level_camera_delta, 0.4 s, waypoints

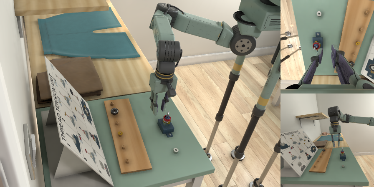R 136 761 862, 0 100 0, -94 0 -33, 25. Camera 885, 6 63 77, 100 -9 0

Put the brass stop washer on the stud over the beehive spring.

R369552453500500500500
